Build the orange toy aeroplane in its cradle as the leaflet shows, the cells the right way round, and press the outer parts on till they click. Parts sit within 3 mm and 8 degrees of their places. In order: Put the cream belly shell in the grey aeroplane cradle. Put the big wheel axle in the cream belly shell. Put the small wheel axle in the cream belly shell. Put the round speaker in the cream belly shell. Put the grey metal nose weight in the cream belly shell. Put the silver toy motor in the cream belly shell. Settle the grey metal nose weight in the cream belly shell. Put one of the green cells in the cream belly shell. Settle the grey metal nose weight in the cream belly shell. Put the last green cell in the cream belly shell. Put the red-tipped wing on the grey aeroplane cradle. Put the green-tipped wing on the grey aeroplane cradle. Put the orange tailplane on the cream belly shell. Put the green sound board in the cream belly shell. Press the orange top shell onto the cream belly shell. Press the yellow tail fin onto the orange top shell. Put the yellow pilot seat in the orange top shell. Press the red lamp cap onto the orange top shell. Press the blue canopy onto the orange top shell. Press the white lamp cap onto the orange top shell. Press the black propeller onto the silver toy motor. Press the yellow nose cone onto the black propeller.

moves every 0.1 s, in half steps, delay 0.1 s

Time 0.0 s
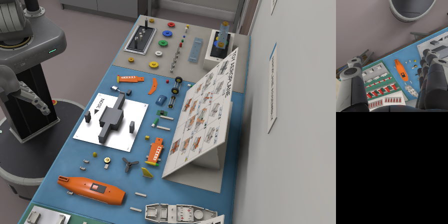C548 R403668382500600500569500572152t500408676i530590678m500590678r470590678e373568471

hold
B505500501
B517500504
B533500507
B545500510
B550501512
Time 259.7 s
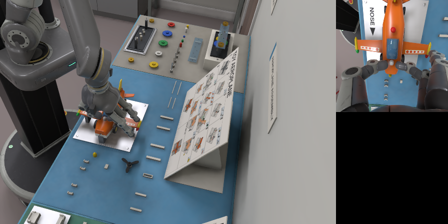C548 R460703416500599515597503477018t500478658i530606671m500519660r470606671e422571471

Ri500512491r500512491
Ri500511491r500512491
Ri500508494
R500492500
R500480500r500502498
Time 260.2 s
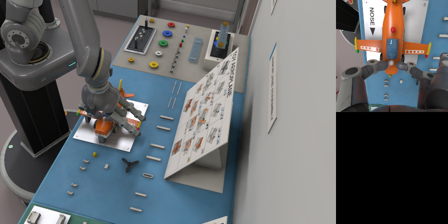C548 R460702416500599515597504477018t500478657i530623658m500520660r470623658e422571471

R507474493496496499500i500501499
R520478477491490496500
R537490457482478495500
R555504438470468495500
R565518426461460494500e545520508
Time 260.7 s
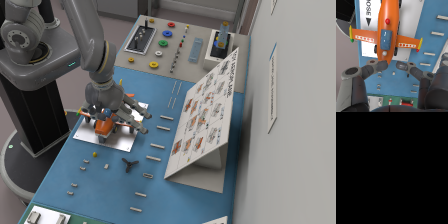C548 R468698407502600501600498492018t500478657i530625657m500520660r470625657e421570471

R567532422458456494500e557526508
R559544428461460498500
R545552439467470500500
R528550456477480499500
R514540475487488498500
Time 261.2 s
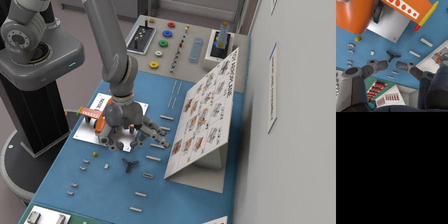C548 R482710389507596473597500525018t500478657i530625657m500520660r470625657e437579470

R505524489494494498500
R499510497497498498500
hold
hold
R500500500
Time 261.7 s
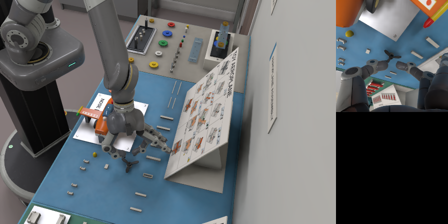C548 R483713387509595470596500527018t500478657i530625657m500520660r470625657e439580469

R501508496500496500500
R501520491500488500500
R500528488500486500500
R501528491
R502522494
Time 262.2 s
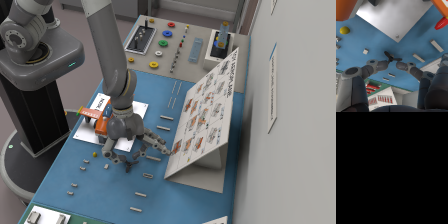C548 R483718385511595471594500534018t500478657i530625657m500520660r470625657e440581464

R502516497
R499508497
hold
R500500500
hold
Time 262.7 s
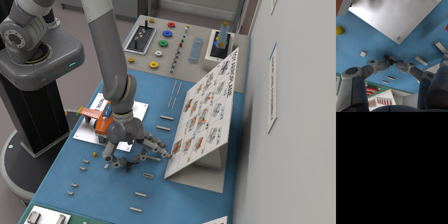C548 R483720385511595471594500534018t500478657i530625657m500520660r470625657e441582463

hold
hold
Rt500505501m500495500
hold
Rm500495500
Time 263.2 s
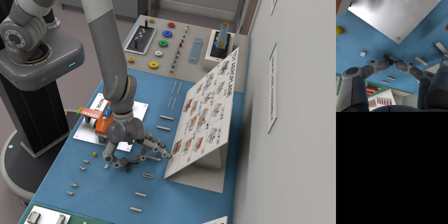C548 R484720384511595471594500534015t500480658i530625657m500518660r470625657e441582462

Rt500504500m500495500
Rt500504500m500495500
Rt500499500m500495500
Rt500500499m500498499
Rt500505496i500496504m500491495r500496504
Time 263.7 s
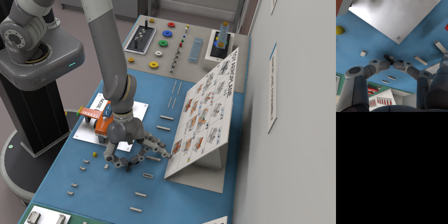C548 R483720384511595471594500534006t500483659i530625657m500512661r470625657e441582462

Rt500510494i500493506m500486491r500493506
Rt500512492i500493506m500482488r500493506
R500498500i500492506r500492506
R498488499t500513492i500492506m500481488r500492506
R498476499502500501500i500492506r500492506
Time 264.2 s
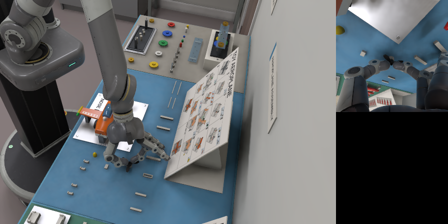C548 R484720385511595471594499534006t500483659i530618662m500512660r470616664e441582462

R500468500507502500500i500492505r500492505
R497468498520506499500i500492505r500492505e479490484
R489470498538510496500i500492505r500492505e481498456
R487474498552514493500i500492505r500492505e484506432
R484478499561516494500i500492505r500493504e494520417
